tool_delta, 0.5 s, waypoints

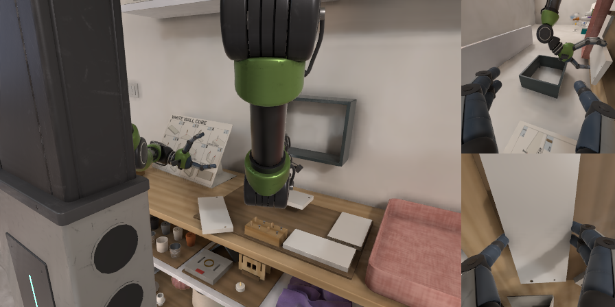R 193 468 999, 1 100 0, -60 1 -80, 93, tips 0 -55 145, 12 55 146, -12 55 146. L -93 342 1106, 87 -40 -29, 39 91 -11, 119, tips 0 68 145, 12 -67 147, -12 -67 147. Base. Camera 1314, 0 30 95, 100 -1 0

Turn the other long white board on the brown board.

R509518484500500577485t500543493i500462497m500464497 L500500500500500500501t500501500 B500500500
